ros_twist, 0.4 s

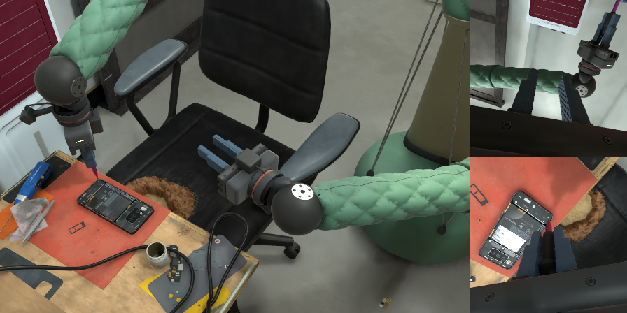R 937 -630 88, 0 1 -100, -62 -78 0, 15. L 842 -376 180, -20 -98 0, 98 -20 0, 28. Camera 1323 -9 817, -56 -37 -74, -54 84 -1

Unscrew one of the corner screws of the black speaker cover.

right_twist: {linear: {x: 0.001, y: -0.001, z: 0.020}, angular: {x: -0.01, y: 0.00, z: 0.50}}
right_gripper: {position: 0.000}
left_twist: {linear: {x: 0.001, y: 0.000, z: -0.001}, angular: {x: 0.00, y: 0.00, z: 0.00}}
left_gripper: {position: 0.028}
